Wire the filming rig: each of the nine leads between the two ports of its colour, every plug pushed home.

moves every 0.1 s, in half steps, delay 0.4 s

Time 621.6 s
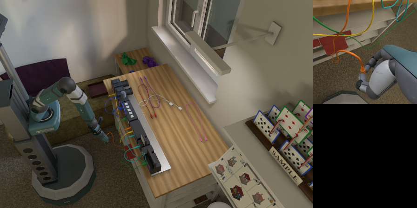C549 R415900510475590536573542446000t519535608i519556608m507545563e381756508

R495450537491442505500
R493450538493442504500
R493450538493442504500
R493452538494442505500
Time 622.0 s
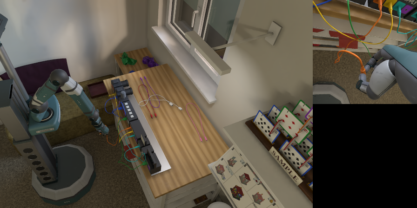C549 R412886514458590514587544478000t519536608i518556608m507545563e371747513

R490454540494442505500
R487462549494442502500
R484470557496442501500
R480480565496442501500
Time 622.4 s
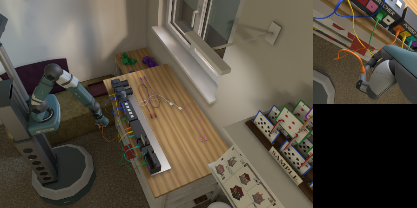C549 R411876521455589490588546514000t519536608i518557608m507545563e362741518

R477488571496442501500
R474492573496442498500
R473492575496442498500
R472490578496442498500
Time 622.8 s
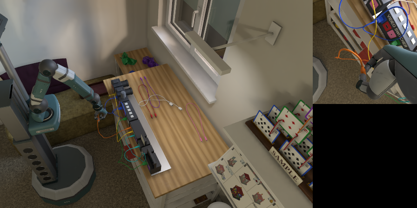C549 R408866531465587464570550551000t519536608i518557608m507545563e355737523

R472490578496442498500
R472492578496442498500
R472492578497444497500
R474496579499448493500
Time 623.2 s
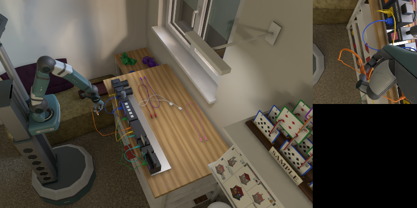C549 R404865544482585451546551573000t519536608i518557608m507545563e351736529

R474502582502450490500
R475506586505454488500
R476510591508458485500
R476512591511460482500
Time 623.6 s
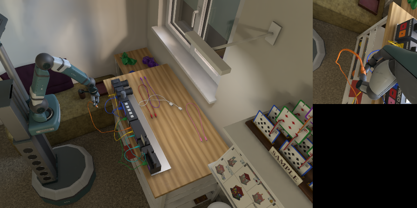C549 R399863562510584446508553584000t519536608i518557608m507545563e347735535

R476512591511462482500
R477512589512464484500
R483514587512466484500
R495518576511470482500
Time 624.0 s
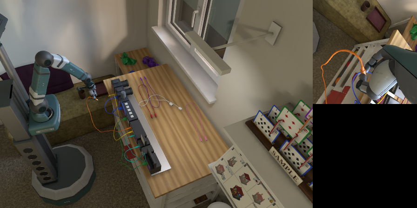C549 R395864581535583458484550585000t519536608i518557608m507545563e344736541

R510522566511474482500
R526528554511478482500
R535530546510482481500
R540530542508482482500
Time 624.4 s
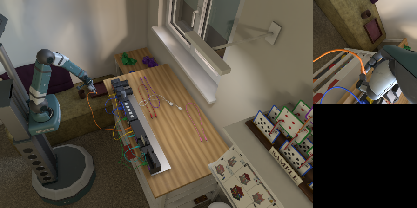C549 R392866597553581474469547583000t519536608i518557608m507545563e343738548

R541530541507482481500
R541528538507486483500
R540524534505490485500
R539520527
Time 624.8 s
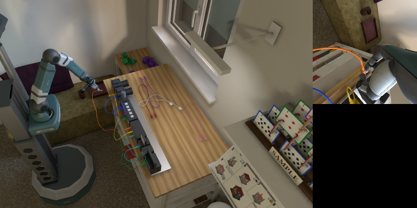C549 R399872611568573491461546579000t519536607i518557608m507545563e348744556

R536516519502500496500
R528510513502502499500
R518506508
hold
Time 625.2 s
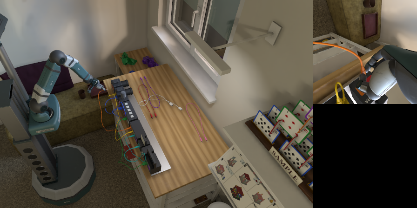C549 R408878620577564501459548577000t519536607i518557608m507545563e354751563

hold
hold
R500500500
hold
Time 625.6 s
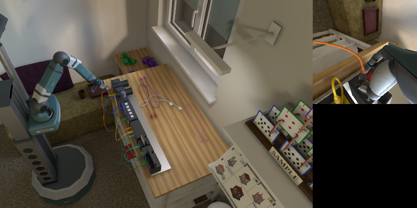C549 R414880622577563500460549578000t519536607i518557608m507545563e358755566

hold
R510502502495500504500
R519502507491500505500
R521502508494502505500
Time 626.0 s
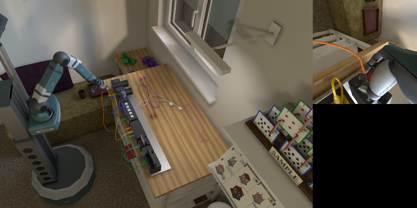C549 R414880622577563500460548578000t519536607i518557608m507545563e358755566

R517500507497502503500
hold
hold
R500500500
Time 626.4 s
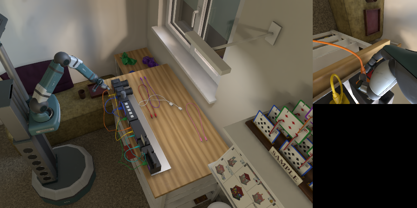C549 R416881623576565497459550576000t518536607i518557609m507545563e359756567

hold
hold
R500502500
R503502500
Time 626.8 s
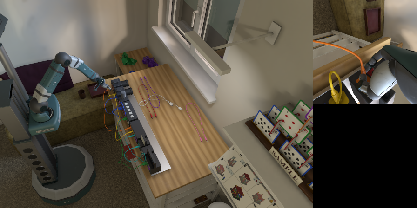C549 R418881624575566496459551576000t518536607i518557609m507545563e360757567

R504500502
R504500502
hold
hold
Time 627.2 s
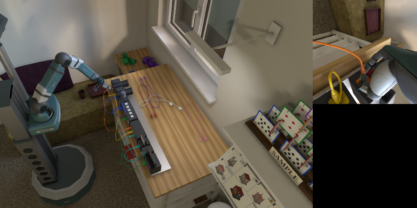C549 R418881624575566496459551576000t517536607i518557609m507545563e360758567

hold
R500500500
hold
R499500498
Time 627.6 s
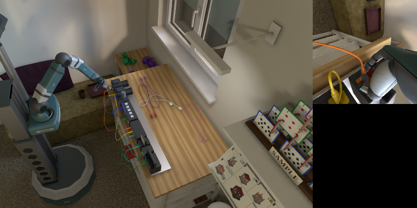C549 R418881624575566496459551576000t516536606i518557609m507545563e360758567

hold
Rt504521485i505479484
R502500499
hold
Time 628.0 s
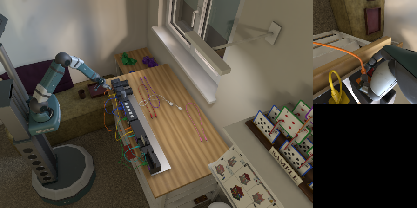C549 R418881624575566496459551576000t515537606i518557609m507545563e360758567

hold
hold
R497500497
R496500495t505519487i505480485
Rt504518488i504481486
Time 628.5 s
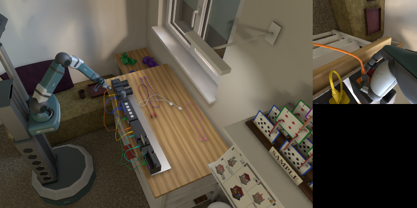C549 R418881624575566496459551576000t514537606i518557610m507545563e360758567

hold
Rt504517489i504482487
hold
hold
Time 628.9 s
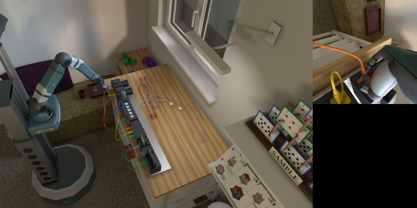C549 R418881623575566496459551576000t514537606i518557610m507545563e360757567

Rt505512493i503486490m500501499
Rt505508496i502490493m500501498
R500498500503504500500t504507497i502491494m500501499
R500498500510512502500
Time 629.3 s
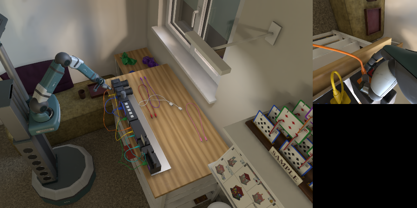C549 R418881623575566496459551576000t514537605i519557610m507545563e360757567

R500500500514516504500
R501500502514518504500
R501500502511514504500
hold
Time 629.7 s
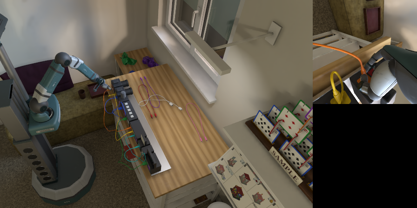C549 R418881623575566496460550577000t516536606i519557609m507546562e360757567

hold
hold
R498500501
R500502503
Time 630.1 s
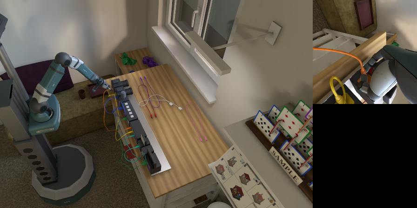C549 R418881623573568494469541586001t516536606i519557609m507546562e360757567

hold
hold
hold
hold
hold
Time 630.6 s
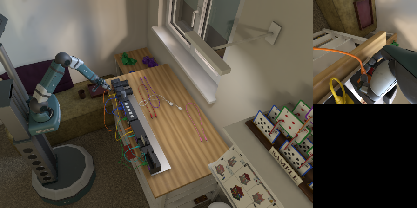C549 R418881624573568494469541586001t516536606i519557609m507546562e360758567

R498498501
hold
Rt503508496m500499501
R501500502
R504500502
hold
R503500500
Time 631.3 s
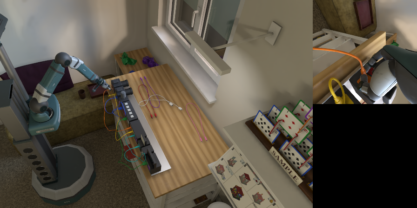C549 R418881624573568494469541586001t516536606i519557609m507546562e360758567

R503500500t502510495i502492494
Ri502491494
hold
hold
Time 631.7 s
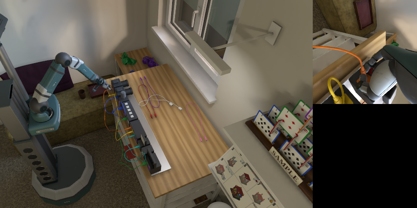C549 R418881624573568494469541586001t518535607i519557608m507545563e360758567

Rt501511494i501490494
hold
R498500501t501512494
R500498503t501513493i502489493
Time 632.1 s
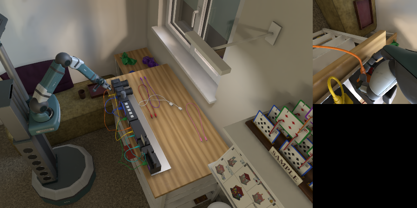C549 R419881624573568494469541586000t518535607i519556608m507545563e360758567

hold
Rt501514492i503488492
Rt501511494i502490495
hold
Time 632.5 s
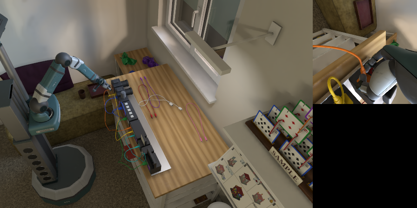C549 R419881624573568494469541586001t518535607i518556608m507545563e360758567

Rt499501502i500499503m499499512
Rt499502502
Rt499502499i500498500m500500509
Rt501510494i502490494m500501500
